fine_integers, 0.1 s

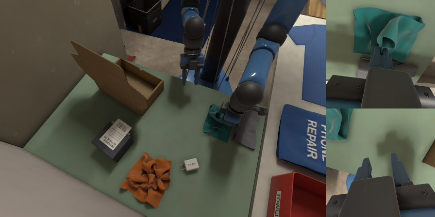R 500 -29 109, 36 18 -92, 46 -89 0, 42. L 595 173 71, -7 -1 -100, -100 -4 7, 3. Base. Camera 953 76 702, -41 -23 -88, -45 89 -2
50023,-2925,10853,-28982,-7096,-6097,4247,59462,17348,7076,22279,-21376,-603,337,0,0,0

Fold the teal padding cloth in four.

49987,-2915,10874,-28977,-7098,-6100,4247,60989,17386,5942,22071,-21173,-1079,26,-20,-1,0
